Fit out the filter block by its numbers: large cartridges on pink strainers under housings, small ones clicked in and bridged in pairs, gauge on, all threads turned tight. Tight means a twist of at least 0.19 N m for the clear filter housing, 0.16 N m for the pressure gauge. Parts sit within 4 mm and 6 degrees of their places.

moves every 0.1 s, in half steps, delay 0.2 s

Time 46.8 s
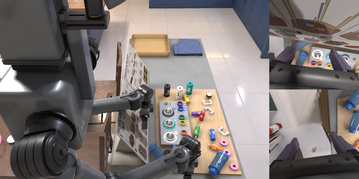C540 R549757401500600500504500600094e473698355 L507761488500600500504500600094e424703456

hold
L503498501
L516496499502504496500
L539488499505510492500
L563480495509518487500
L588470494512524481500
L611458489513530475500
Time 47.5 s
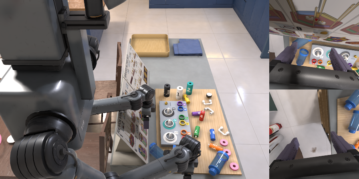C540 R549757401500600500504500600094e473698355 L511760488503600502508498600094e426704458

L632442480517536470500
L648424472521542466500
L658408462523546462500
L664392448528550458500
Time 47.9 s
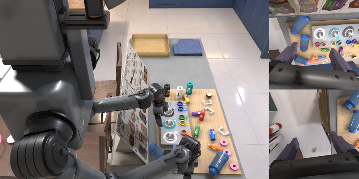C540 R549757401500600500504500600094e473698354 L534751485521597509528485595094e435706463

L663374432530554455500e584490551
L656360418533558451500e589484550
L644352402534562450500e592476548
L624350389538566452500e593468550
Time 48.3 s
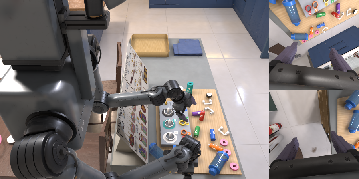C540 R549757401500600500504500600094e473698354 L570728474554583514551454573094e453705473

L602352381539566454500e593458553
L577366375540566455500e589448555
L551384378543566459500e581438557
L530406386546566464500e575430559
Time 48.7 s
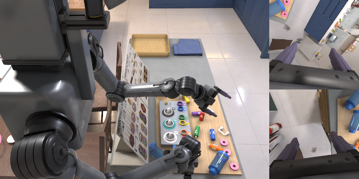C540 R549757401500600500504500600094e473698354 L597696451583556501553420528094e474697485

L513434404546564471500e569424560
L500460425545560478500e559418560
L488482448547554484500e549414559
L484502475547550492500e540412555
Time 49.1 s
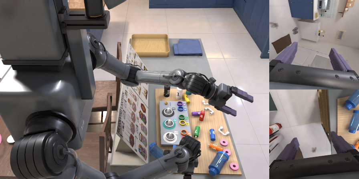C540 R549757401500600500504500600094e473698354 L605675427589537474531408477094e491683497

L482518502544544498500e529414553
L480526525541538505500e519416549
L477532543539530509500e512422545
L478532559535524511500e503428543
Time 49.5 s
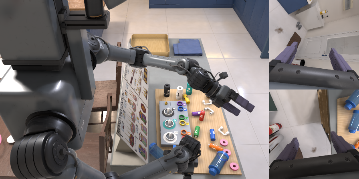C540 R549757401500600500504500600094e473698354 L602674421579543456508421439094e500664509

L477532569532520513500e497434537
L479526572526514514500e493440533
L478522571521510515500e493448526
L478518566519508514500e491458523
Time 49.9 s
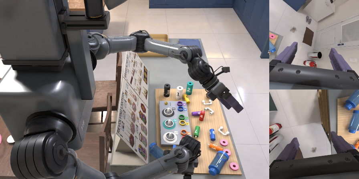C540 R549757401500600500504500600094e473698355 L597681433566560455499441419094e501648519

L481514559515504512500e490466518
L485510547511502510500e489474516
L488506534507502507500e495482508
L492504521506500506500e495488508
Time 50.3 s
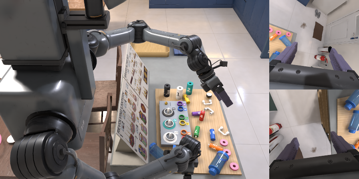C540 R549757401500600500504500600094e473698355 L593685447557572461500453412094e498639524

L496502509
hold
hold
hold
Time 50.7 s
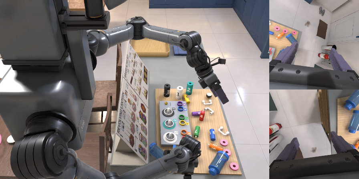C540 R549757401500600500504500600094e473698355 L591686453554576464501457410094e497636526

R502500499 L500500500
R511496495500498496500
R529488489497494488500
R545478481497490481500
R560468476496488474500
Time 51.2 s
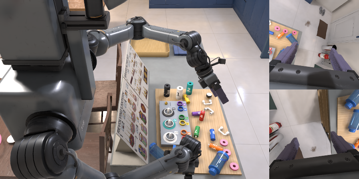C540 R551756401503600500503500600094e473698354 L591686453554576464501457410094e497636526

R572460471494482468500
R580450469494478464500
R583442466493472462500
R581436467490468459500e546472419
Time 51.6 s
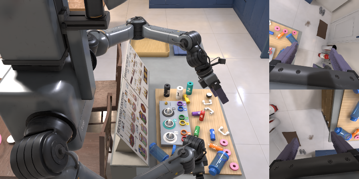C540 R565749395524597497492505600094e479697346 L591686453554576464501457410094e497636526

R574434467489464460500e548462408
R561436466486460464500e544456406
R546440464486456466500e539450402
R531450459485456472500e533444399
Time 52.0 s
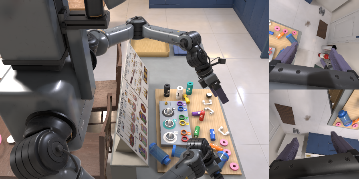C540 R582734388552585500470518594094e488691329 L591686453554576464501457410094e497635526

R515462453482456478500e527436400
R499474446481456486500e518430401
R484486434481458493500e507424403
R472498426481462500500e498424407
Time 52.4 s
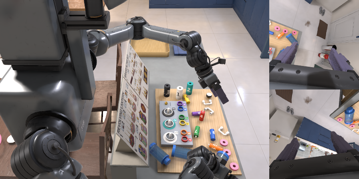C540 R587724379566574510447538576094e496679307 L591686453554576464501457410094e497636526

R460506419484466505500e489424415
R450512413485470510500e480428420
R443512413487476513500e475432431
R440514417488480515500e471438440
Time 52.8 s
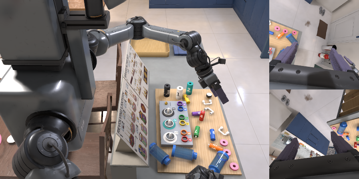C540 R580724362562576518428546552094e496662286 L591686453554576464501457410094e497636526

R439514423491484515500e470444448
R442512430494488516500e469450455
R445510440495492515500e470460464
R454506453497494514500e473472472
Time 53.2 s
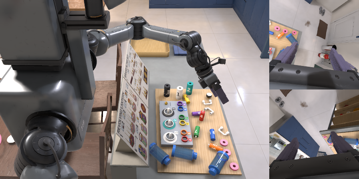C540 R567727344551584519417542538094e489648272 L591686453554576464501457410094e497636526

R464506466499496510500e479482482
R477504479499498506500e488486489
R489500490499500503500
hold
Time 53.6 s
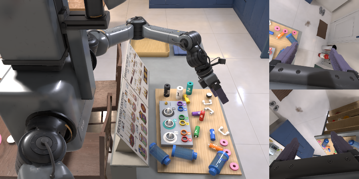C540 R557729334543588520413535533094e483641266 L591686453554576464501457410094e497636526

R502500499
hold
hold
B501501503
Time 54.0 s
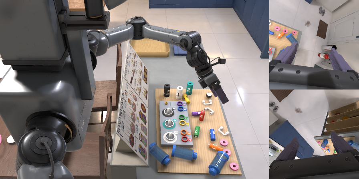C540 R557729333542589520412534533094e482640265 L591686453554576464501457410094e497636526

B504506511
B508514525
B512521539
B515528550
B518533559
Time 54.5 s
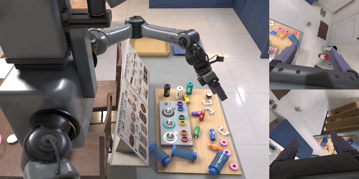C540 R561729340541589521411534530094e489640270 L591686461555576466505457410094e495636531

B520537567
B522540572
B522541574
B521540572
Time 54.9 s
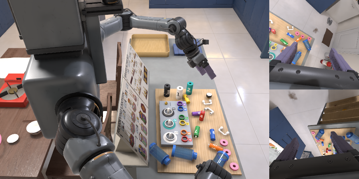C540 R577729378537589528407534514094e518640295 L585686501560576476520457412094e478636553

B520538569
B519534562
B516529553
B513523543
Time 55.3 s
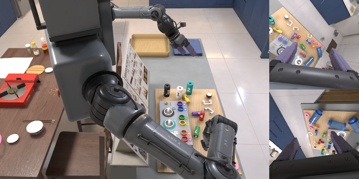C540 R587729428530589536406534493094e549640334 L568686550564576490539457419094e452636577

B509517531
B505509517
B503503507
B506502511
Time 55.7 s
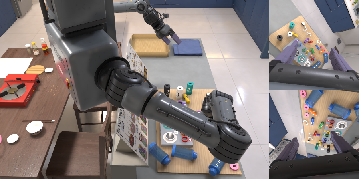C540 R588729459525589539408534481094e563641361 L552686578565576499550457425094e434636589

B513506524
B521511538
B528515550
B533518560
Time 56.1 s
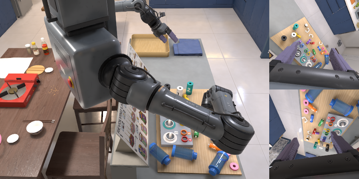C540 R589729468523589540409534477094e568640370 L548686585565576502553457427094e429636591

B537520567
B539522571
B540523573
B540522573
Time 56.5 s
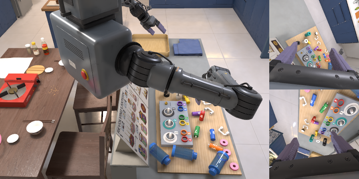C540 R591729506516589544415534461094e587640405 L530686614563576513565457438094e412636599

B538521570
B534519564
B529517555
B524514544
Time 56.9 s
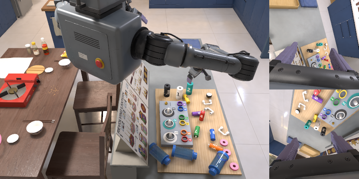C540 R584729554506589546425534443094e602640455 L501686646559576527577457454094e389636605

B518509532
B510505519
hold
hold
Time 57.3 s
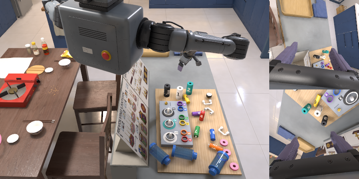C540 R573729583499589546434534433094e606641488 L478686663555576535583457465094e373636606

hold
hold
hold
hold
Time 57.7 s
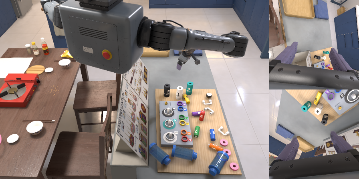C540 R572729585499589546435534432094e606640490 L476686663554576535583457466094e372636606

R500502500 L500502500
R500510500e500510500 L500510500e500510500
R500526500e500526500 L500526500e500526500
R499540498e500538500 L500540500e500538500
R500550500e498544501 L500550500e500544500
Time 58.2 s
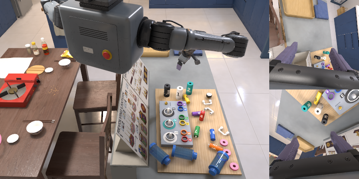C540 R572730585499589547435534432094e606641490 L476687663554576536583457466094e372636606

R500548500e498544501 L500548500e499544498
R500542500e500540500 L500542500e500540500
R500536500e500538500 L500536500e500538500
R500536500e500538500 L500536500e500538500
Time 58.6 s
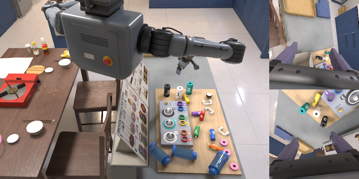C540 R572740585499589546435534432094e606650490 L476697663554576535584457466094e372646606

R500538500e500538500 L500536500e500538500
R500538500e500538500 L500538500e500538500
R500538500e500538500 L500538500e500538500
R500532500e502536499 L500532500e500536500
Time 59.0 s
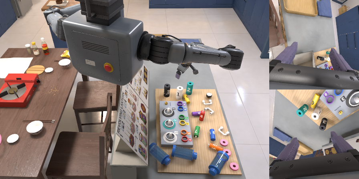C540 R572748585499589546435534432094e606659490 L476706663554576535583457466094e372654606

R500520500e502528499 L500518500e501528502
hold
L500500500
hold
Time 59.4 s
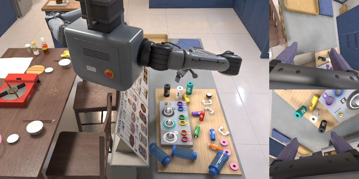C540 R572755585499589546435534432094e606667490 L476712663554576535583457466094e372662606

hold
hold
R513510480
R529520456498504501500
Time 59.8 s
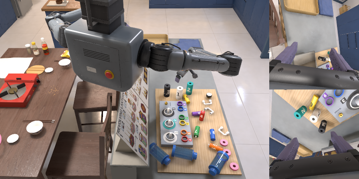C540 R572755585499589546435534432094e606667490 L476712663554576535583457466094e372662606

R546532431493510504500
R555538418489518509471
R559544410486522511500
R562544407485524510500
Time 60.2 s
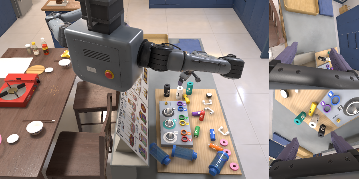C540 R578759576499590545432532434094e607666482 L476712663554576535583457466094e372662606

R562544407485526510500
R562544407485526510500
R562544407485526507500
R562544407485526507500
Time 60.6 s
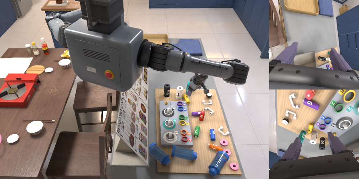C540 R591768556499594535419519445070e606664469 L476712663554576535583457466094e372662606

R562542407485526507500
R562542407484528505500
R560542408484528505500
R560542408484528505500
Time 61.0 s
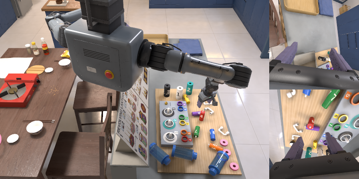C540 R605778535499597524408509461065e605662461 L476712663554576535583457466094e372662606

R562542407485526502500
R562544407485526502500e500504504
R558546409485528502500
R556550417487526501500
